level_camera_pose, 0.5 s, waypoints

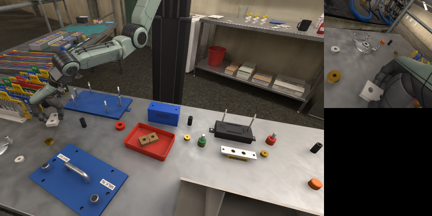R -461 477 531, 0 100 0, -99 0 -14, 36, tips 19 26 149, 31 81 150, 9 82 150, -13 49 71. Camera 518, 1 62 79, 100 -2 0
R385619383500600500401500486036t500500500i500500500m500500500r500500500

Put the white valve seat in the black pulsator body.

R385616383500600500401500486021t501507499i499495499m500497499r500501498
